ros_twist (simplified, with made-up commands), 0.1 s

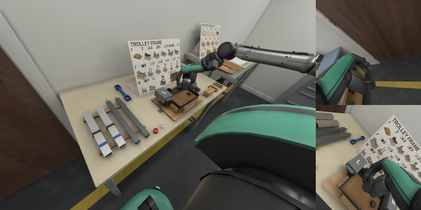R 390 -485 916, -1 -3 -100, 96 28 -2, 18, tips 16 31 124, 24 63 125, 6 64 125, -10 43 56, -22 42 51. L 390 498 929, 0 -1 -100, -90 -44 0, 31, tips 15 -24 125, 24 -70 125, 6 -70 125, -10 -40 66, -21 -39 60. Base. Head -42 34. Camera 168 -58 1199, 46 -55 -69, -65 -74 16

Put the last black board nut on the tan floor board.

right_twist: {linear: {x: 0.002, y: -0.025, z: -0.144}, angular: {x: 0.04, y: -0.02, z: 0.27}}
right_gripper: {position: 0.003}
right_thumb: {thumb_x: 0.000, thumb_y: 0.000, thumb_z: 0.000}
right_index: {index_x: 0.000, index_y: 0.000, index_z: 0.000}
right_middle: {middle_x: 0.000, middle_y: 0.000, middle_z: 0.000}
right_ring: {ring_x: 0.000, ring_y: 0.000, ring_z: 0.000}
right_little: {little_x: 0.000, little_y: 0.000, little_z: 0.000}
left_twist: {linear: {x: 0.000, y: 0.000, z: 0.000}, angular: {x: 0.00, y: 0.00, z: 0.00}}
left_gripper: {position: 0.031}
left_thumb: {thumb_x: 0.000, thumb_y: 0.000, thumb_z: 0.000}
left_index: {index_x: 0.000, index_y: 0.000, index_z: 0.000}
left_middle: {middle_x: 0.000, middle_y: 0.000, middle_z: 0.000}
left_ring: {ring_x: 0.000, ring_y: 0.000, ring_z: 0.000}
left_little: {little_x: 0.000, little_y: 0.000, little_z: 0.000}
cmd_vel: {linear: {x: 0.000, y: 0.000}, angular: {z: 0.00}}
head: {pan: 0.00, tilt: 0.00}
